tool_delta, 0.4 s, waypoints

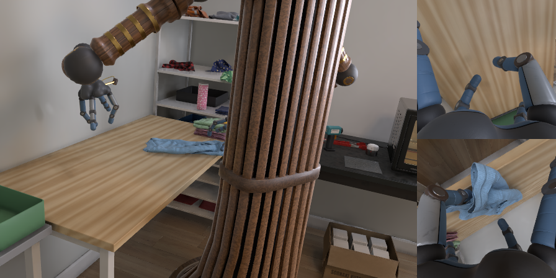R 101 591 1750, -70 71 -5, -71 -70 -4, 85, tips 0 -51 178, 144 0 159, 0 54 179, -146 0 157. L -405 453 1471, 26 97 1, 96 -26 6, 44, tips 0 32 179, 146 0 157, 0 -31 179, -145 0 159. Base. Camera 1427, 3 32 95, 100 -9 0

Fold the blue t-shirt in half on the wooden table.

R500514513500500500503t500498501i502500498m500500500r500500500 L500500500500500500501t500500500i499500500m500500500r498500499 B500500500
